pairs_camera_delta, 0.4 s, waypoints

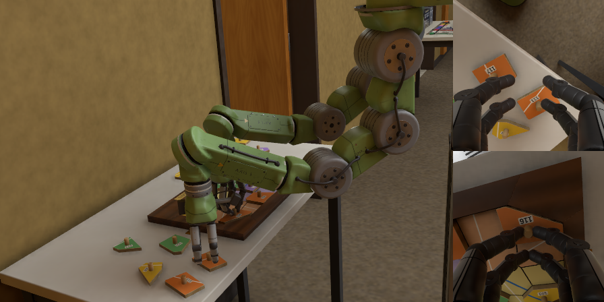R 8 161 1425, 9 94 33, -67 30 -67, 8, tips 18 -12 146, 18 12 146, -18 6 146, -18 -5 146. L -46 231 1156, 10 94 33, 7 32 -94, 36, tips 18 26 147, 18 -26 146, -18 -26 147, -18 26 147. Base. Camera 657, -10 -94 -32

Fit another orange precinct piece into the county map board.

R: position x=+1 y=+6 z=+0 rotation rx=+0.0 ry=+0.0 rz=+0.0 grip=-8 thumb thumb_x=+0 thumb_y=+6 thumb_z=-3 index index_x=+0 index_y=-9 index_z=-3 middle middle_x=+0 middle_y=-8 middle_z=-4 ring ring_x=+0 ring_y=+8 ring_z=-3 | L: position x=+0 y=+0 z=+0 thumb thumb_x=+0 thumb_y=+0 thumb_z=+0 index index_x=+0 index_y=+1 index_z=+0 middle middle_x=+0 middle_y=+0 middle_z=+0 ring ring_x=+0 ring_y=+0 ring_z=+0 | base forward=+0 left=+0 turn_left=+0.0
